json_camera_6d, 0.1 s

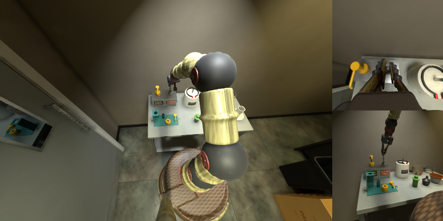R 42 -234 963, -10 0 100, 99 -14 10, 11. Camera 933, 0 -55 -83
{"arm": {"position": [0.042, -0.234, 0.963], "rotation": [-0.136, -0.991, -0.018, 0.986, -0.137, 0.095], "gripper": 0.011}}

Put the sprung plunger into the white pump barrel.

{"arm": {"position": [0.043, -0.221, 0.984], "rotation": [-0.136, -0.991, -0.018, 0.986, -0.137, 0.096], "gripper": 0.000}}
